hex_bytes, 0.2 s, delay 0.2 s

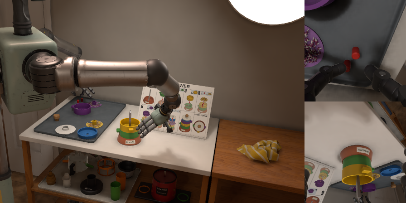R 48 769 1460, -32 84 44, -81 0 -59, 126, tips 0 -75 145, 23 74 147, 0 74 147, -23 74 147. L -446 865 2074, 2 99 13, -99 0 15, 25, tips 0 22 145, 23 -98 133, 0 -20 147, -23 -102 130. Base. Camera 937, 2 39 92, 100 -6 0

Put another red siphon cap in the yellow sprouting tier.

8008008008008008000008008008008008008008008008008008008007FD802803800800800CC78008008008007F27E7800800800800800800800800800
